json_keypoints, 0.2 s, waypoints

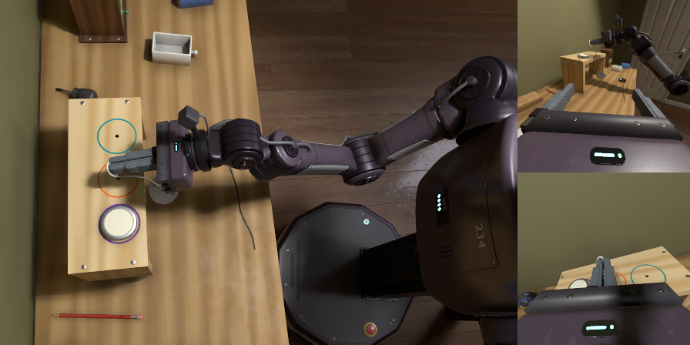R 693 -69 249, 95 17 -27, 12 -97 -20, 2. L 429 270 192, 47 -88 -7, -88 -47 2, 110. Camera 574 163 988, -15 -31 -94, -99 -3 17
{"right": {"points": [578.9, -89.7, 281.3, 691.3, -58.7, 250.8, 693.8, -79.8, 246.4]}, "left": {"points": [372.3, 376.0, 200.3, 371.3, 239.7, 193.1, 485.9, 301.0, 190.7]}}

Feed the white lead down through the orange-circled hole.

{"right": {"points": [580.4, -89.0, 279.6, 692.8, -57.5, 249.8, 695.5, -79.5, 245.1]}, "left": {"points": [372.3, 376.4, 200.1, 371.3, 240.1, 192.9, 485.9, 301.5, 190.7]}}
